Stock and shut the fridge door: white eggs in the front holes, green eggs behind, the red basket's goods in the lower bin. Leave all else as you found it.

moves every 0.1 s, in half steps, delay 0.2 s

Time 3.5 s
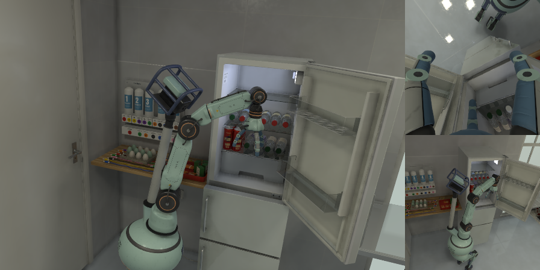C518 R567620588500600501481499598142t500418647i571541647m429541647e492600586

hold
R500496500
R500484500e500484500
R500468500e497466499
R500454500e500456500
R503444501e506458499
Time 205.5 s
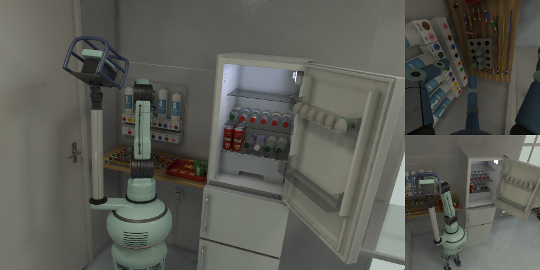C518 R412635746504588547415528455100t500445647i597556627m493504647e429573630

R475590557496500500500
R477590556494500500500
R477590556494500500500
R477592556496500500500
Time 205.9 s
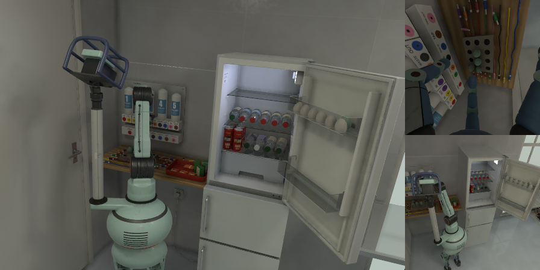C518 R407655759504590543415526453100t500445647i597556627m493504647e425579647

R478592558496500500500
R478592558494500502500
R477590556494500502500
R478588554496500500500
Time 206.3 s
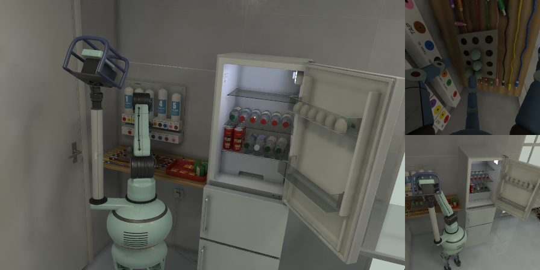C518 R401678772504593537415523452100t500445647i597556627m493504647e420594668

R477582550496498500500
R482568542
R488548530498500501500
R493524516
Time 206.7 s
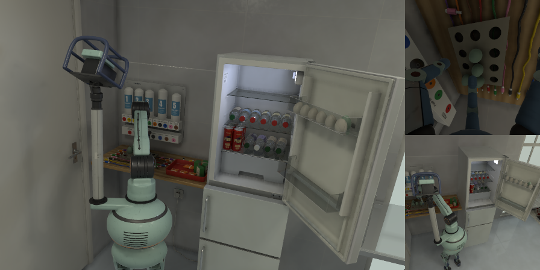C518 R397694782504594534415521451100t500445647i597556627m493504647e416607679

hold
R500500500
hold
R500504500
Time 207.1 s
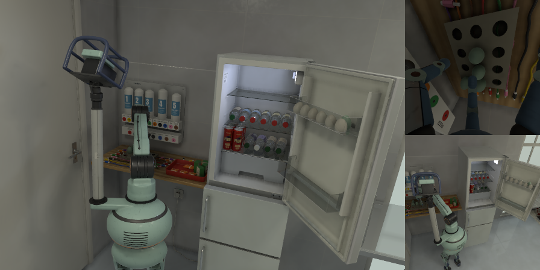C518 R396698785503594533415520451100t500445647i597556627m493504647e415614684

R495520498
R491540495
R489552494
R491550495
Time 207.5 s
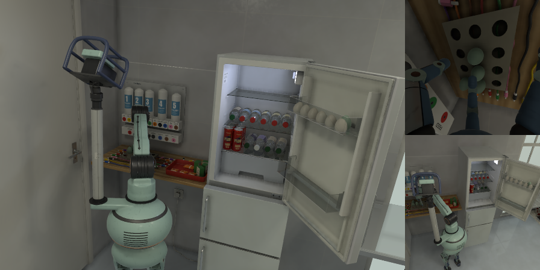C518 R396701785503594533415520451100t500445647i597556627m493504647e415614684

R495548498
R500544500500498500500
R500536500
R502530499
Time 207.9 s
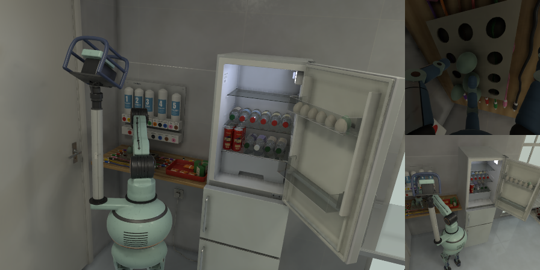C518 R394712784503594533415520451100t500445647i597556627m493504647e413618686

R503522501
R503516503
R503508503
hold
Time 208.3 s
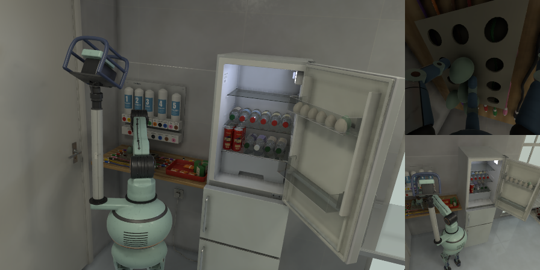C518 R394718784503594533416520450100t500445647i597556627m493504647e413621688

Rm500498500
hold
Rt500508500m499499499
Rm501497499
hold
Rt500507499m502495499
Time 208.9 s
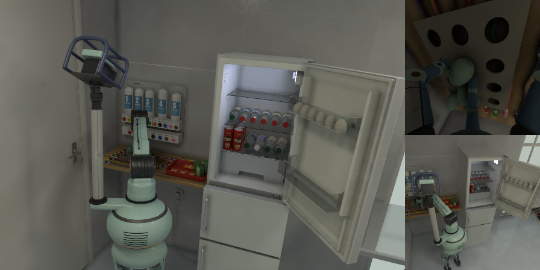C518 R395718784503594533416520450100t500447647i597556627m493505647e413622688

Rt500510499
Rt500512499m503494498
Rt500513499m503493498
Rm504491497
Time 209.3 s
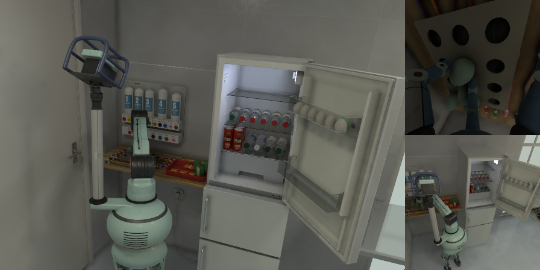C518 R395718784503594533416521450097t500451646i597556627m492505647e413622688

Rt500513498m504490495
hold
hold
R499488498
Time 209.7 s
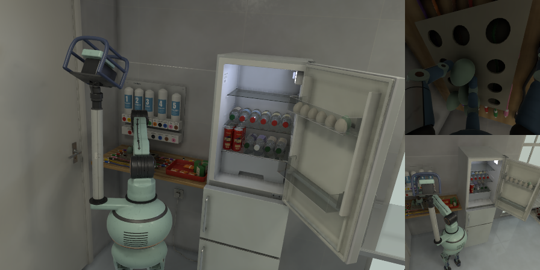C518 R395718784503594534416521450096t500453647i597556627m493506648e413622688

R499474498
R500454500
R500438500
R500420500
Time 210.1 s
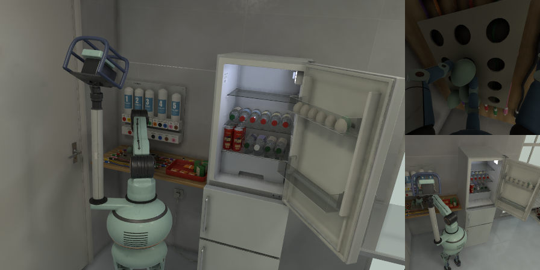C518 R395716784503594533416520450096t500454647i597556627m493507647e414620687

R503408497
R507400484502500499500
R511400474503502501500
R516404459504502500500
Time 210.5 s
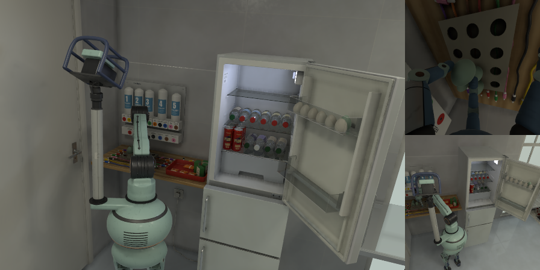C518 R395699784503594534416521450096t500454647i597556627m493507647e415613683

R522408448504500500500
R525412443506500500500
R526412440
R526412440504500499500
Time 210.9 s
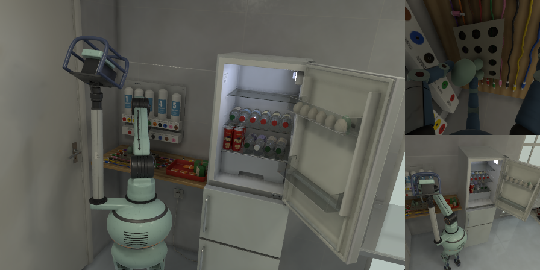C518 R398679776503593537415522452096t500454647i597556627m493507647e418598672

R526412440506500500500
R526412440506502500500
R526414440504502500500
R526412440504500500500
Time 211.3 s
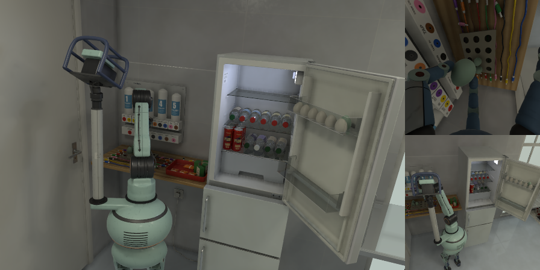C518 R404659763503591542415524453096t500454647i597556627m493507647e423584655

R526414440506500498500
R527414442506502498500
R526412440504502500500
R526410440504500500500
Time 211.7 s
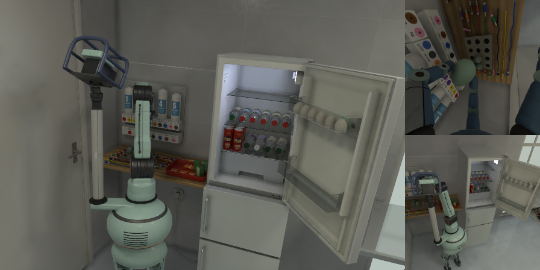C518 R410641750503589546415527455096t500454647i597556627m493507647e428575638

R526414440506500500500
R526414440506502500500
R526414440504502500500
R525414443504500499500
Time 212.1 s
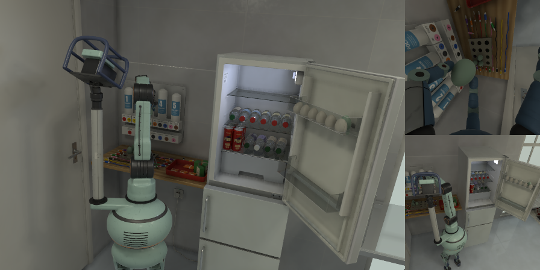C518 R416622737503587550415529456096t500454647i597556627m493507647e431571621

R527414442506500498500
R526412440506502500500
R526412440506502500500
R526412440506500500500
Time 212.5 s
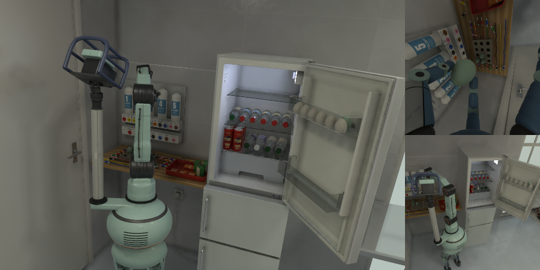C518 R421603725504584554415531458096t500454647i597556627m493507647e434570608

R527414442506500500500
R526414440504500500500
R526414440504502500500
R526412440506502500500
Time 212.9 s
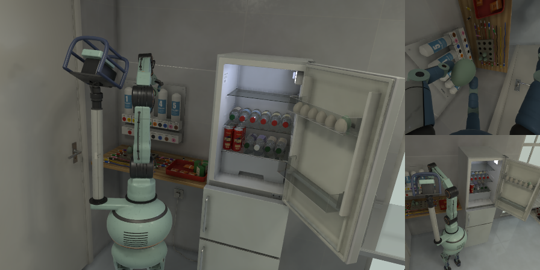C518 R428581710504581558414533460096t500454646i597556627m493507647e435570597

R525414443506500500500
R526414440506500500500
R526414440506502500500
R525418443506502500500
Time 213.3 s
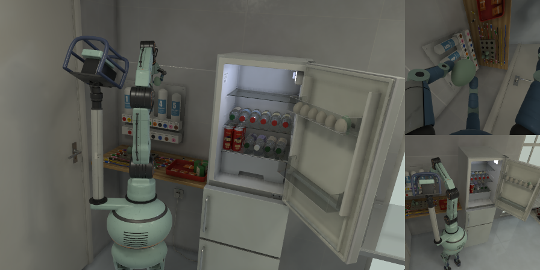C518 R433565699504579561414534462096t500454646i597556627m493507647e434571594

R522422448
R518436458504500499500
R515456473
R509476486502500499500
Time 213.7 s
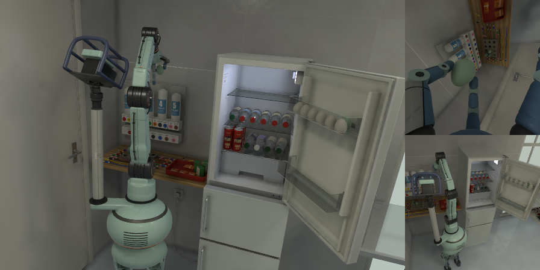C518 R438546686505576565414536464096t500454646i597556627m493507647e431570597

hold
R500500500
hold
hold
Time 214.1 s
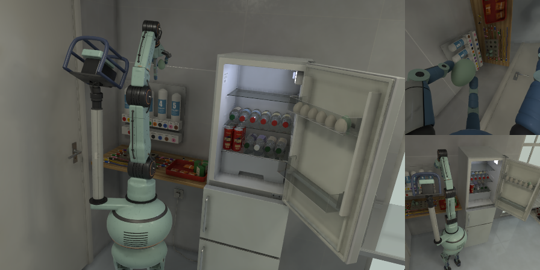C518 R440540682505575566414537465096t500454646i597556627m493507647e430570601

B497497498
B492493494
B485487489
B479482485
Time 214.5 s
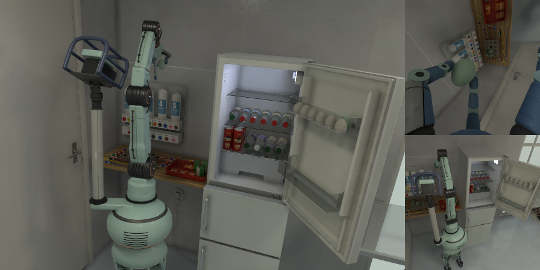C518 R440540682506575566414537465096t500454646i597556627m493507647e431570600

B473477482
B469474478
B465471475
B462468473
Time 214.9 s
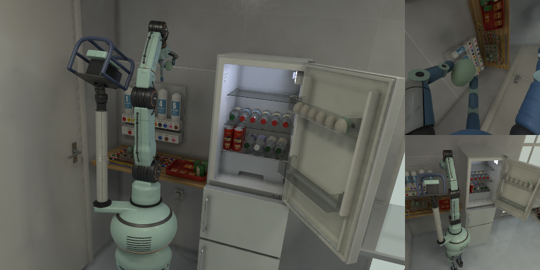C518 R455540670509575566412537470096t500454646i597556627m493507647e441570589

B460466472
B459465471
B458464470
B458464470
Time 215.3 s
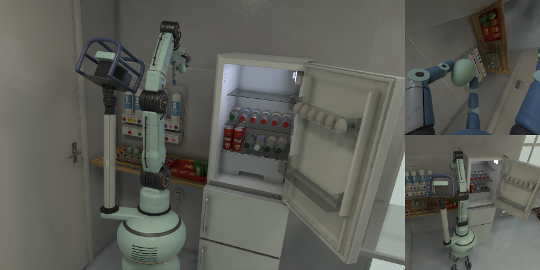C518 R473540654514575565410537476096t500454646i597556627m493507647e451570577

B459466472
B462469474
B465471475
B469474478
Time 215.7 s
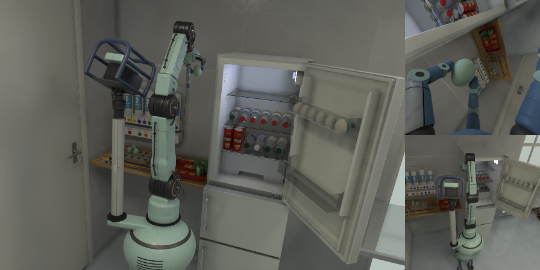C518 R493540633519575563408537484096t500454646i597556627m493507647e464570558

B474477481
B479482485
B485487489
B491492493
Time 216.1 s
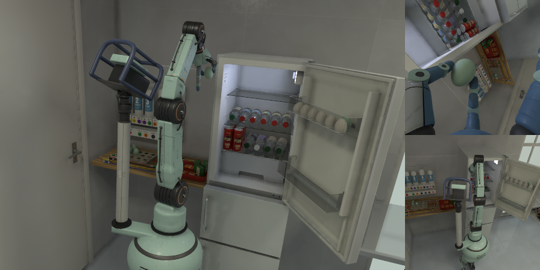C518 R506540616523575562408537490096t500454646i597556627m493507647e473570543

hold
B501497495
B503494487
B505489478
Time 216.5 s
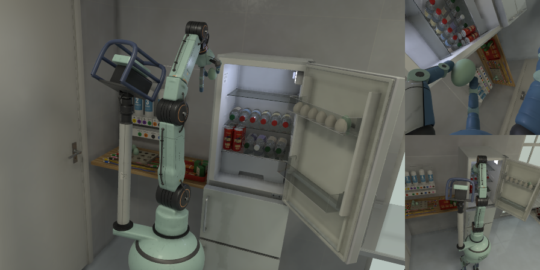C518 R509540612525575562407537492096t500454646i597556627m493507647e476570537

B506484469
B508479460
B510475452
B511472446
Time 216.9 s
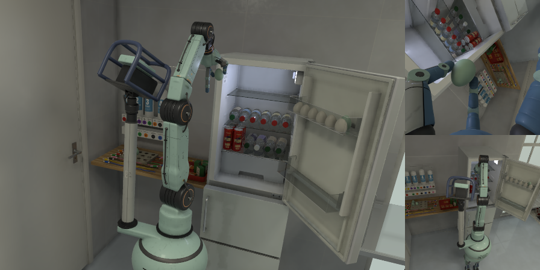C518 R520540611529575560407537499096t500454646i597556627m493507647e480570539

B512469440
R501500498 B513467435
B513465430
B514463427
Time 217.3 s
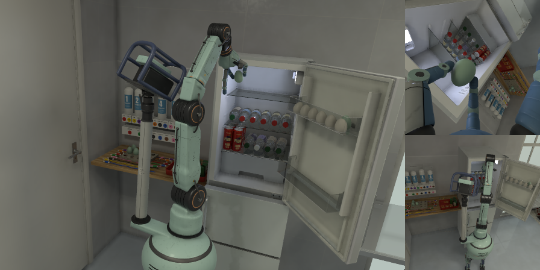C518 R544540605539575554408537514096t500454646i597556627m493507647e492570540

B514461424
B515460423
B515461424
B514462425
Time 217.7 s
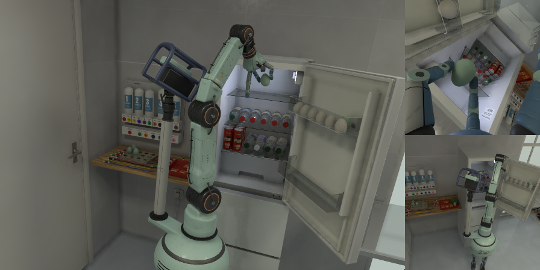C518 R577540589551575542415537537096t500454646i597556627m493507647e512570538

B514462426
B514464429
B513466433
B512469439
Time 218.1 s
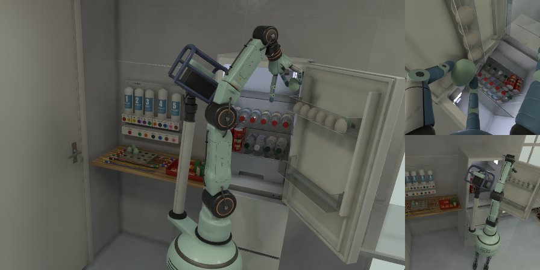C518 R599540571558575532424537553096t500454646i597556627m493507647e523570535

B511472446
B510476452
B508479459
B507484467
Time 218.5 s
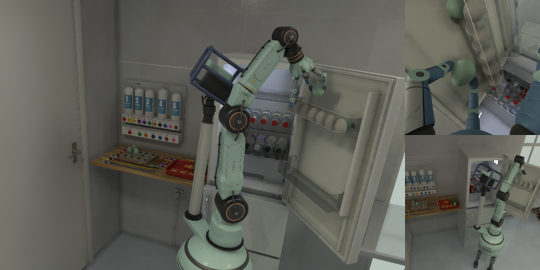C518 R616540550563575521434537565096t500454646i597556627m493507647e535570528

B505488476
B503492484
hold
hold
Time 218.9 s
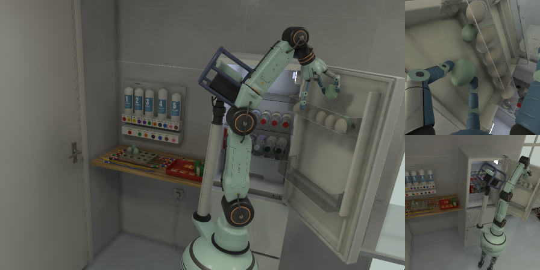C518 R623540539564575515440537571096t500454646i597556627m493507647e541570524

hold
hold
hold
hold
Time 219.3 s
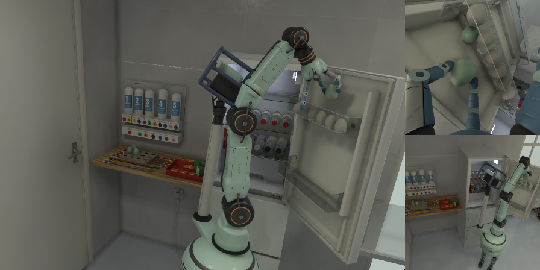C518 R623540539565575515441537571096t500454646i597556627m493507647e542570523

hold
hold
R523510512498500504500
R546520523497500510500
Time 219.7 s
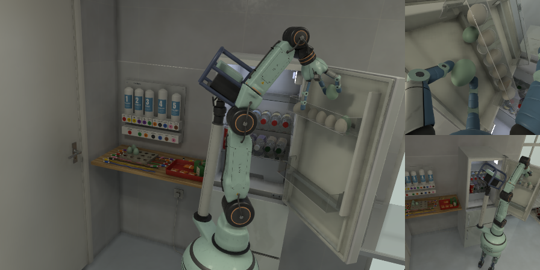C518 R623540538565575515441537572096t500454646i597556627m493507647e542570523

R556532528495500516500
R548540524495500518500
R525544514496498520500
R506546504494498523500
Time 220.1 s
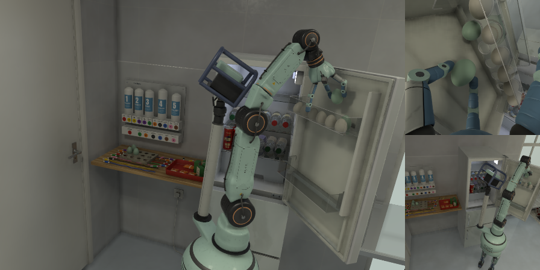C518 R632546543558581512438534571096t500454646i597556627m493507647e551570523

R500544498494500521500
R500540498495500516500
R500532498497500512500
R500526496497500512500
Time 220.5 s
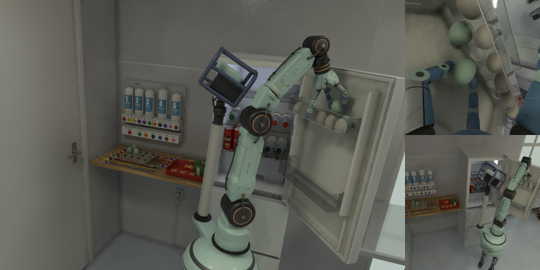C518 R633556544545589509433527569096t500454646i597556627m493507647e556570525

R500524496497500510500
R500522498497500508500
R498518500498500506500
R498516500498500506500
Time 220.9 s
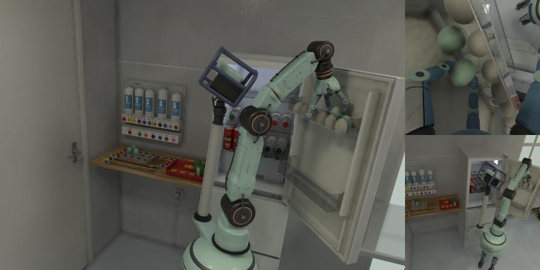C518 R633562543537593507431523568096t500454646i597556627m493507647e556570525

R500516498
R502514498498500504500
R500508498
hold
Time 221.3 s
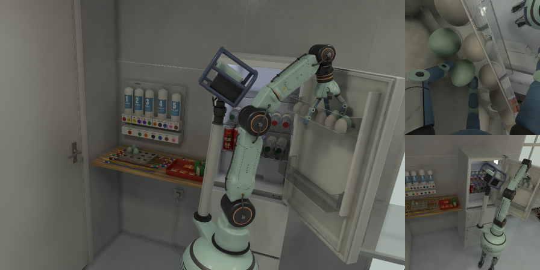C518 R633565543534594506430521568096t500454646i597556627m493507647e554570524

hold
hold
Rt500487500m497502500
Rt500486500
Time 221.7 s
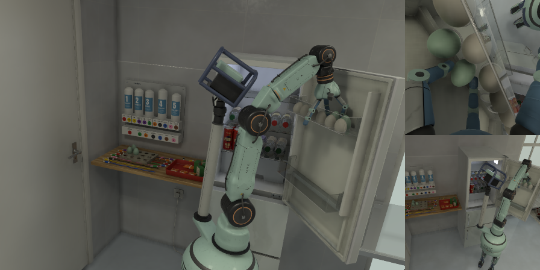C518 R633566543533594506429520568096t500454646i597556627m493507647e554570524

Rt500486500m496502500
Rt500496499m498501500
Rt500503500m499500500
Rt500506500m500499500
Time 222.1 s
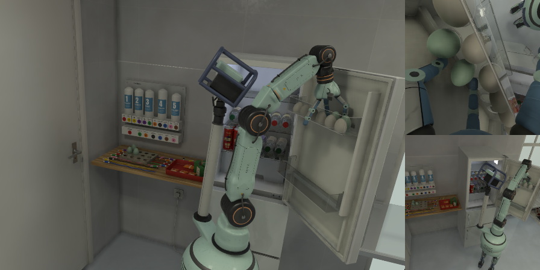C518 R633566543533594506429520568108t500440647i597556627m490509647e554570524

hold
Rm499498500
hold
Rt500501500
hold
Rm500499499
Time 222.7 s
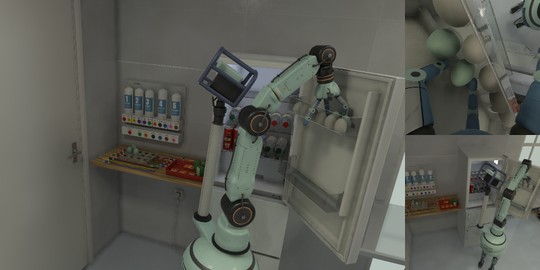C518 R633566543533594506429520568104t500446646i597556627m488507647e554570524

hold
R500494500502500498500t500499500
R498482502502502494500
R498468502503502490500
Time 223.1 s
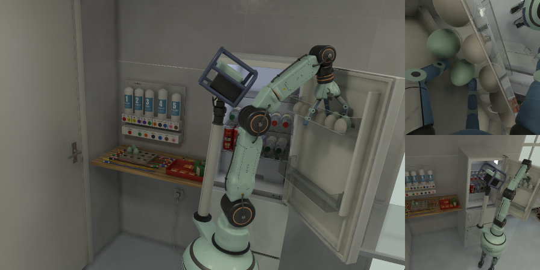C518 R633566543533594506429520568103t500446646i597556627m488507646e554570524

R500456504505500484500
R500442504506500475500
R500430502508500469500
R486428495510500469500
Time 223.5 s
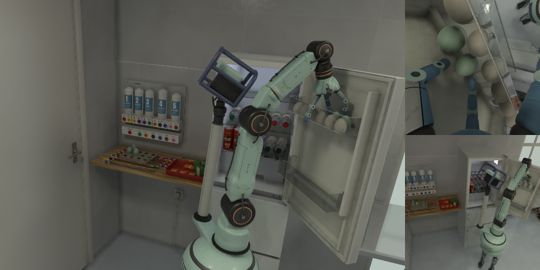C518 R633560543540591508432524569104t500446646i597556627m488506646e555570524

R461434485508500471500
R444448480506500477500
R444464480505500484500
R465480487
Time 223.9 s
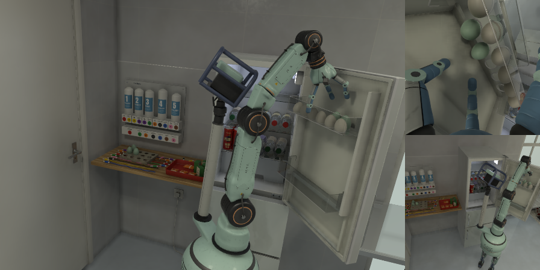C518 R630545542559580513438534571104t500446646i597556627m488506646e551570524

R486494495502500498500
hold
hold
hold
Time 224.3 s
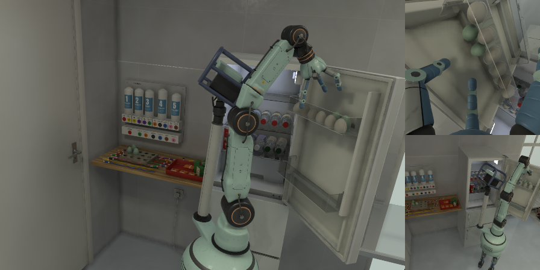C518 R622539539565575515441537572104t500446646i597556627m488506646e543570523

Rm505498500
hold
hold
Rm502499500
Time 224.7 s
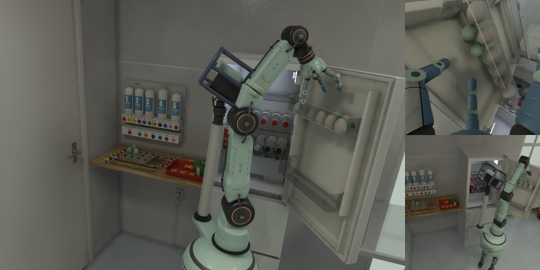C518 R622539539565575515441537572103t500446646i597556627m489506646e543570523

hold
hold
hold
hold
